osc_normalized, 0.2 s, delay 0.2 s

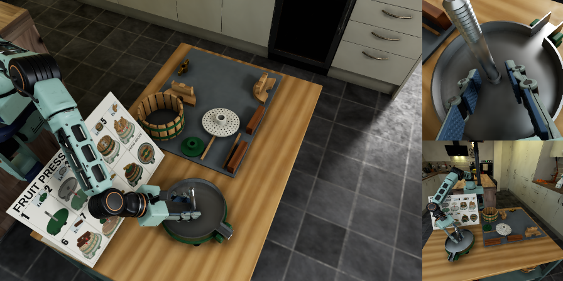R 757 -155 939, 54 47 -70, 66 -75 1, 43. Base. Camera 951 -506 1867, -19 53 -82, 94 33 0

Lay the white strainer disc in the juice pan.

[-0.104, -0.038, 0.181, 0.000, 0.000, 0.000, 0.37, 0.000, 0.000, 0.000]
